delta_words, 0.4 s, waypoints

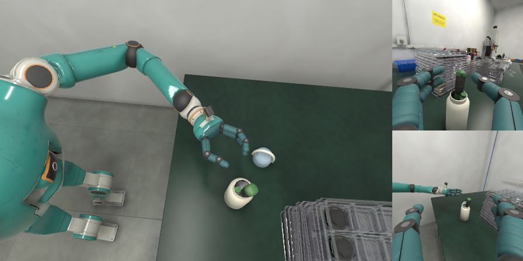R -111 436 -114, 52 7 85, 85 -12 -51, 126, tips 0 -75 146, 12 74 147, -12 74 147. L 111 562 217, 59 -10 -80, -81 -2 -59, 51, tips 0 35 145, 12 -33 146, -12 -34 147. Camera 1537, 2 89 46, 100 -2 0

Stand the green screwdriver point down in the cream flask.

R right 0 L left 4 up 18 away 8 tipaway 0 open 1t500500500i500500500m500500500
